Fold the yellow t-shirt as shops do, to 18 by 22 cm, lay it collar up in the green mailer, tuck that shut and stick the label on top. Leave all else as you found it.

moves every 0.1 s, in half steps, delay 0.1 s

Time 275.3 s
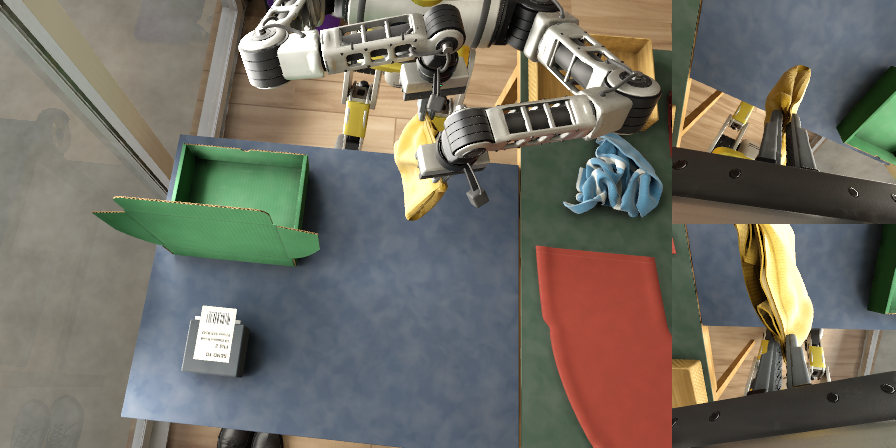C573 R543731375502599485401500485007e472690381 L548730343499600508401500485007e617689360

hold
hold
hold
hold
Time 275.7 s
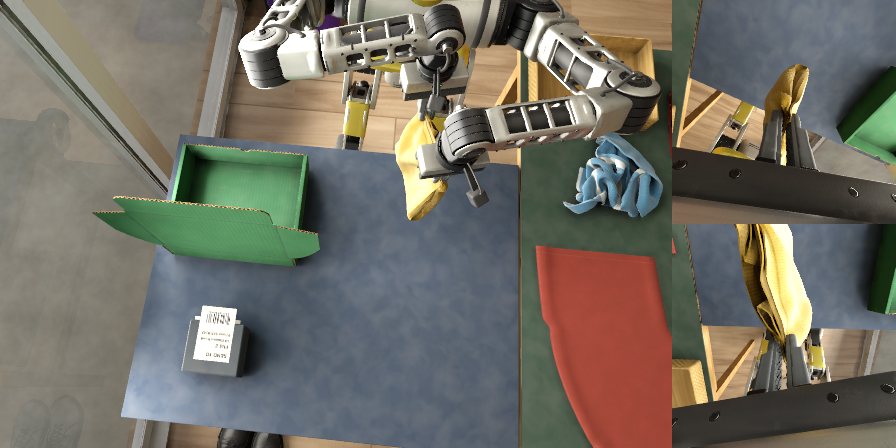C573 R543731375502599485401500485007e472690381 L548730343499600508401500485007e617689360

hold
hold
hold
B498500504
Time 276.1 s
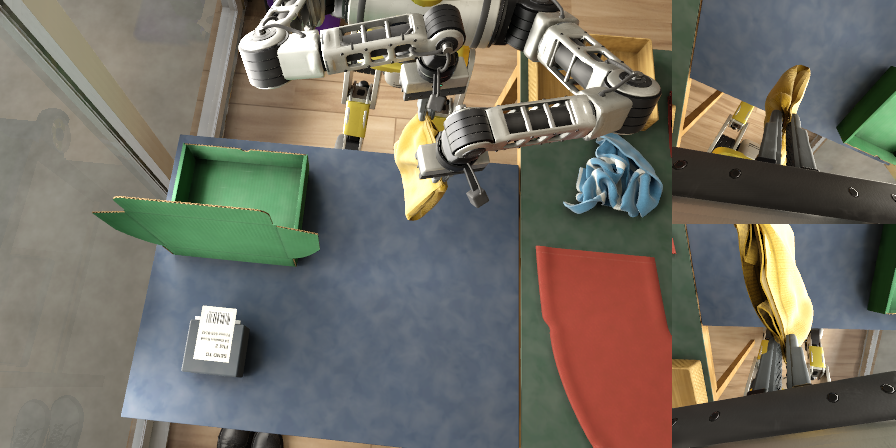C573 R543731375502599485401500485007e472690381 L548731343499600508401500485007e617689360

B491500514
B482500528
L503498503 B473499543
R503498503 L503498503 B465498555
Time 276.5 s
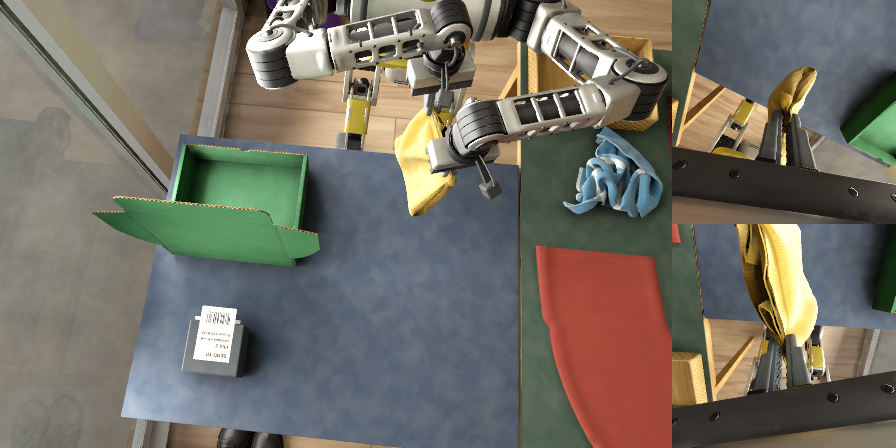C573 R548731380503599485402500480007e475690381 L555731348499600509402500479007e621689366

B459497565
L501498504 B456497571
R501500502500498500500 B454497574
B455497574
